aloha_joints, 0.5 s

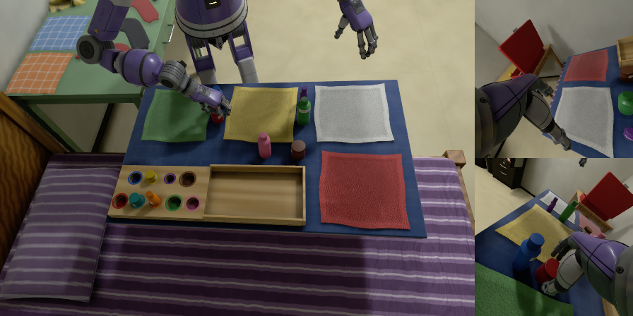R joints 26 51 -48 123 47 -51 -13, 302 -96 52, 0 0 -100, 42 91 0, 59, tips 15 10 124, 24 85 126, 6 84 125, -10 40 66. L joints 5 51 21 138 39 -94 42, 363 359 243, 0 0 -100, -94 -34 0, 96, tips 15 12 123, 21 -106 124, 4 -106 125, -13 -107 122. Torso joints 497. Base. Camera 1094 -92 992, -52 2 -85, 25 96 -13
[0.092, 0.896, 0.361, 2.411, 0.673, -1.649, 0.727, 1.00, 0.015, 0.012, 0.123, 0.021, -0.106, 0.124, 0.004, -0.106, 0.125, -0.013, -0.107, 0.122, 0.449, 0.886, -0.830, 2.153, 0.818, -0.892, -0.227, 0.61, 0.015, 0.010, 0.124, 0.024, 0.085, 0.126, 0.006, 0.084, 0.125, -0.010, 0.040, 0.066, 0.497, 0.000, 0.000, 0.000]

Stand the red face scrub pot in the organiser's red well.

[0.092, 0.896, 0.361, 2.411, 0.673, -1.649, 0.727, 1.00, 0.015, 0.012, 0.123, 0.021, -0.106, 0.124, 0.004, -0.106, 0.125, -0.013, -0.107, 0.122, 0.447, 0.884, -0.832, 2.147, 0.816, -0.888, -0.229, 0.49, 0.015, 0.016, 0.124, 0.024, 0.078, 0.126, 0.006, 0.078, 0.125, -0.010, 0.040, 0.067, 0.497, 0.000, 0.000, 0.000]
